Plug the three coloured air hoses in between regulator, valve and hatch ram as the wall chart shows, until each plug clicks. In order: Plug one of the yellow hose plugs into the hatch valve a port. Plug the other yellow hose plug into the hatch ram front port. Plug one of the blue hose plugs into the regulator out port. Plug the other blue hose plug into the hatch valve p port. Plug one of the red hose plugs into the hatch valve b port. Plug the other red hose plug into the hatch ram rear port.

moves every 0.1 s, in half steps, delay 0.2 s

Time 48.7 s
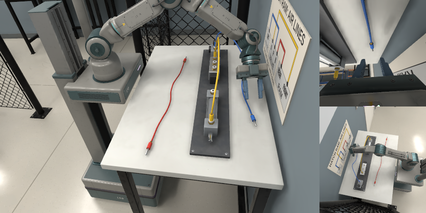C541 R578659427497572430600499495040e508571495

R499508496
hold
hold
hold
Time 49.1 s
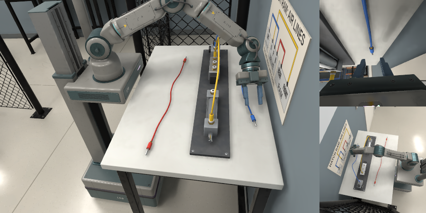C541 R578662426498571430600500496040e509573494

R500508494500500500496
R500518487498500501491e507516502
R499532479e512526498
R501542477
R498546475
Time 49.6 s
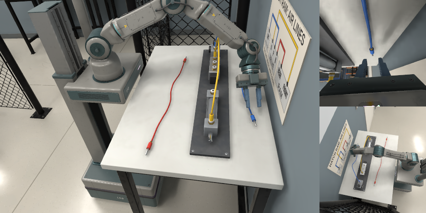C541 R578665424497570429600500496031e511576494

R500542481
R501528489
R498516494
R499506498
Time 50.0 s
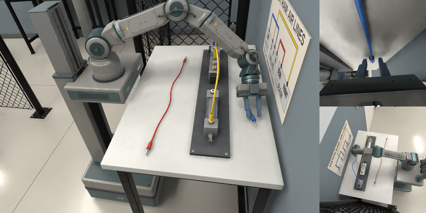C541 R578674420497570429600500496031e513582492

R500504500500498500469
hold
hold
hold
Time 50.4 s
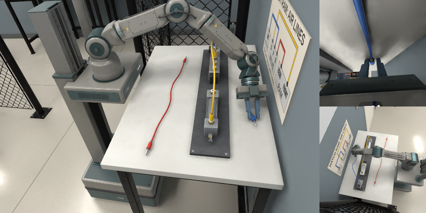C541 R578674420498570429600500497014e513582492

hold
hold
R498496501504502499500
R498486501508504497500
R499466503513506494500
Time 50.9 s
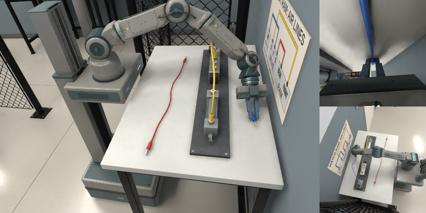C541 R578674420498570429600500497014e513582492

R499452504518508490500
R500440506525510487500
R500436506529514486500
R500432506531516485500
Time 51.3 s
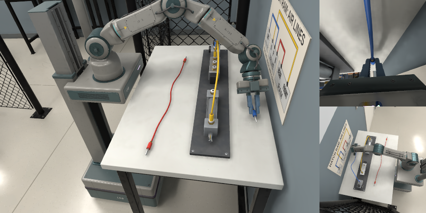C541 R578667420499577437600495492014e510576489

R501432508533516485500
R501430508533516485500
R500430506533516485500
R501430508533518485500
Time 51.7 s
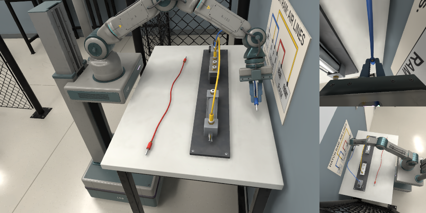C541 R578652422502589455597486478014e503564480

R501428508531518485500
R501428508532518487500
R501426510532518487500
R501426510532520487500
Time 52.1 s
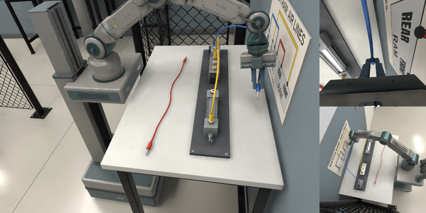C541 R579637424509597476591483462013e495557472

R500424513532520487500
R495424516532520489500
R491424522530522490500
R482430534530524490500
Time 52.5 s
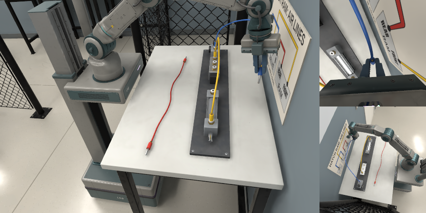C541 R579621426516599497583485446013e490554465

R473440547530524490500
R461456559528524490500
R454470570527524491500
R448482578527526493500
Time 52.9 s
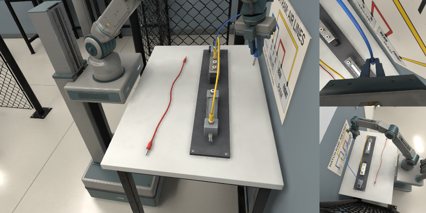C541 R573606436526595516569493428013e479543465

R443490580525526494500
R441498583523526492500
R441500583519526494500
R442500585517528494500
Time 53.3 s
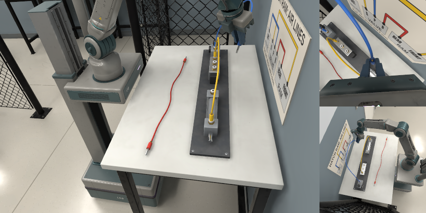C541 R564603451534590526556503417013e467532470

R442500585515528495500
R442502585511526494500
R442504585509526495500
R446514584506526494500
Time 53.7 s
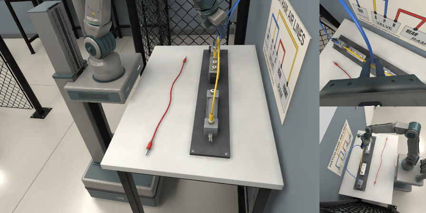C541 R552603469544585528538510408013e451522481

R451524582504526492500
R460540577500526494500
R469556572498526494500
R480570566497526492500
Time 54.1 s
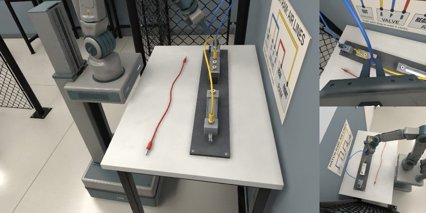C541 R540609489554582519517512402013e433517496

R489580556497524491500
R501584548494524489500
R516584543492524490500e578516493
R537576536490524489500
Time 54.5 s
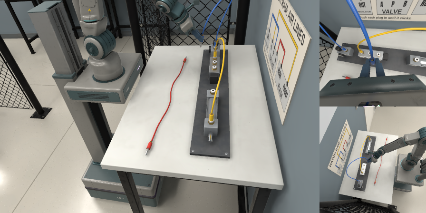C541 R538625502562579506500508400013e437518496

R554566528489522487500
R562550515490518489500
R562534509492514490500
R550520504496508493500
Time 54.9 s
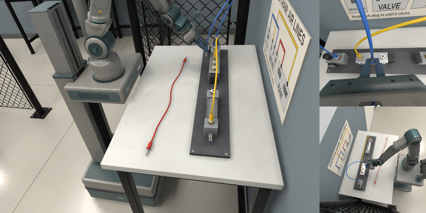C541 R545638507567574492485502401013e454522497

R532510502498504494500
R516502499
hold
hold
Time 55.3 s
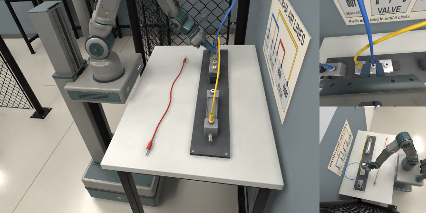C541 R555642508569571486480500402013e467528497

hold
hold
hold
hold
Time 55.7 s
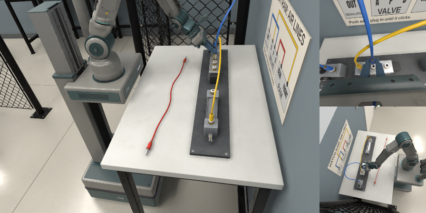C541 R555642508570570486480500402013e467528497

R500502500
R498504501
R496510501501500502500
R496518501
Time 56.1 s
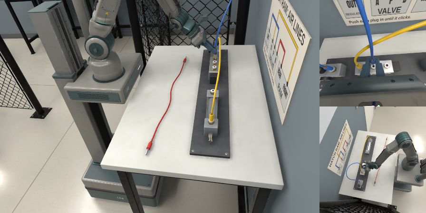C541 R555643508570571486480500402013e468528497

R498524501
R500526500
R500526500
R500526500
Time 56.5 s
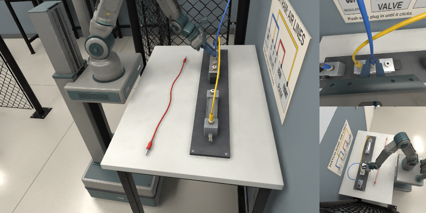C541 R554647508569571486480500402013e471530496

R500530500
R500536500499500503500
R500536500
R500540500
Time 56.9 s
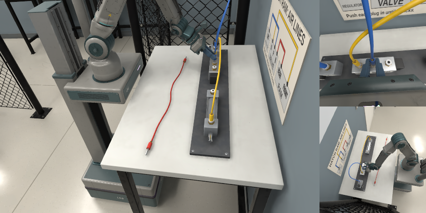C541 R554650508570570486480500402014e475532496

R500530500
R498518501e510508492
R498510501
R498504501
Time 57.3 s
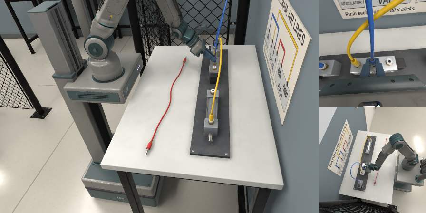C541 R554653508571569485480500402013e478534495

R498498501
hold
hold
hold
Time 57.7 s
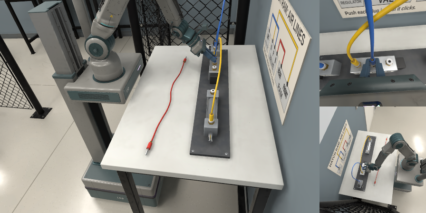C541 R555653508569571486480500402013e477534495

hold
R498498501501500502511
hold
hold
hold
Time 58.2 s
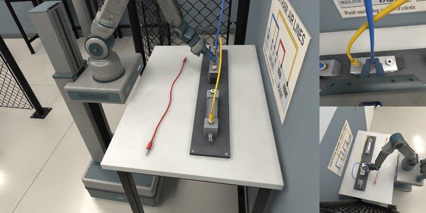C541 R555653508569571486480500402022e477534495

hold
hold
R492492501
R484484501502502499500
R474474504506506500500
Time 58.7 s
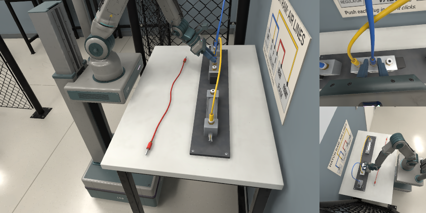C541 R554653508569571486480500402024e477534495

R466468507511510501500
R463464510519516500500
R462468513525522500503
R464472512529524499500
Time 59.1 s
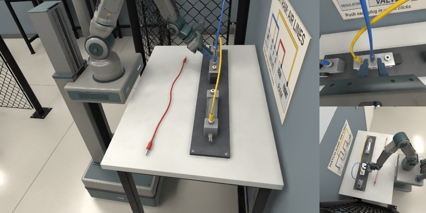C541 R548647510568572486475506403024e467528496

R463476516530524501500
R464480518532522502500
R465484520533520504504
R467486522534520506500
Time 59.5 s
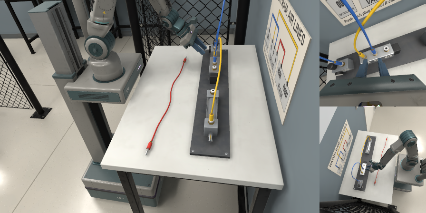C541 R542642512566574490460523411027e459524497

R467490526534520508500
R469492527535518509500
R472494528533518510503
R472496530534516512500
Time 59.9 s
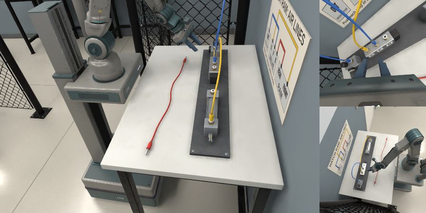C541 R534638517563578498447542426031e450521497

R475500532534516514500
R479504530532516515500
R480506530533514516503
R480510530532514519500
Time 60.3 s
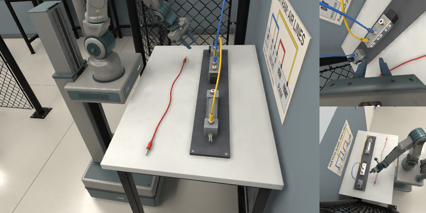C541 R528638524557581511435553446034e445519497

R482514527532514519500
R484520527532514519500
R488522521530516521500
R490524520530514521500
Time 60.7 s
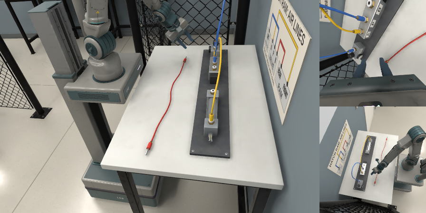C541 R524639530549584524423554467037e448520491

R491528522528514522503
R492528515529516524500
R492528515529516524500
R492528513527514525500
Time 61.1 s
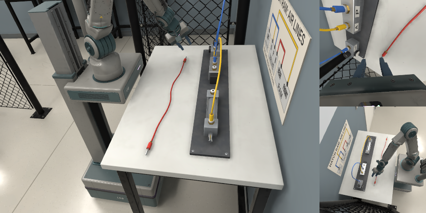C541 R522644535540584538413547488040e457526477

R495530510527514525500
R496530512527516525500
R494530513525518525500
R494528513525516523500
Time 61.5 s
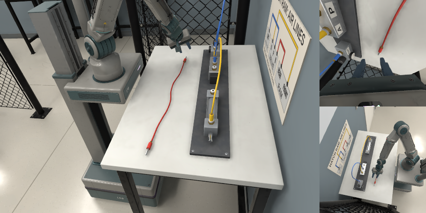C541 R521650538530580551405531506040e467535465

R494528513523516524500
R495530510520514521500
R496528512516512518500
R495524510510508511500
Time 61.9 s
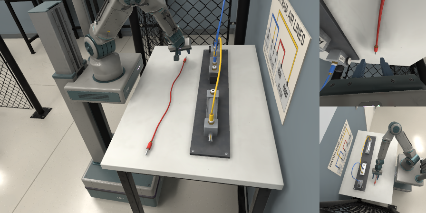C541 R520657541522574564403509524040e477551450

R496518508504504507500
hold
hold
R500500500
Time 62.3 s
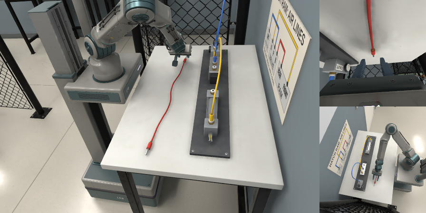C541 R519661542520571567404500529040e481559445

hold
R501500502502500499496
R501506504
R501512510500500500494
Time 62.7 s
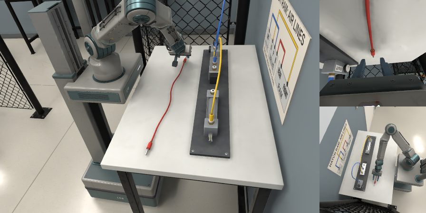C541 R519662543520571568404500529040e481559445

R504524520
R506534525500502500500
R505538521500502500500
R503532516
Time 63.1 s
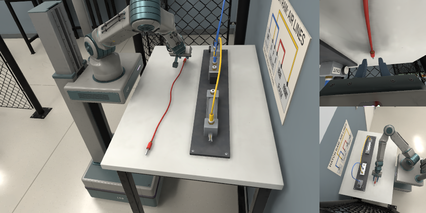C541 R520665546520571568404500529031e484565443

R501522510
R501512504
hold
R500502500
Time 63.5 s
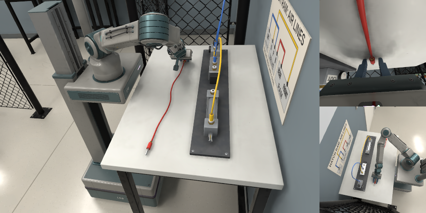C541 R521671549521571568405500530031e490579440

R500502500500500500469
hold
hold
hold
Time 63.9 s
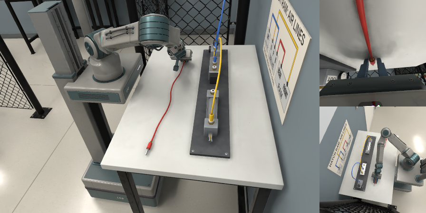C541 R520671549521570568405500530013e490580440

hold
hold
R502496499497498499500
R504486499494496496500
R503474497489492493500
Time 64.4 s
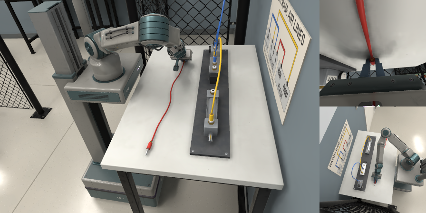C541 R520672549521570568405500530013e490578440

R501466496487488492500
R503458495482484489500
R504454492477480487500
R505450490473478484500
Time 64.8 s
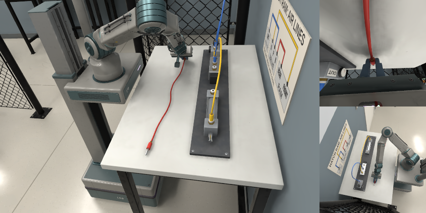C541 R521666548520575563403507523013e487558453

R507450489473478484500
R509452484473478484500
R509456478473478484500
R509462472473478484500
